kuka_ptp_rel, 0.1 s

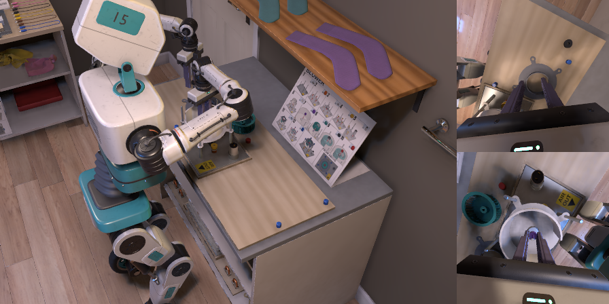R joints 103 -1 -98 91 -77 82 -18, 370 83 928, 0 0 -100, -95 -31 0, 20. L joints 123 63 -122 109 -77 84 -17, 426 330 946, 0 0 -100, 85 53 0, 45. Torso joints 333. Base. Camera -227 -1247 2142, 34 64 -69, 89 -46 0

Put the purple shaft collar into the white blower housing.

R: PTP_REL {A1 -0.23, A2 -0.03, A3 -0.22, A4 0.04, A5 -0.24, A6 -0.23, A7 0.05}
R: GRIP(0.0)
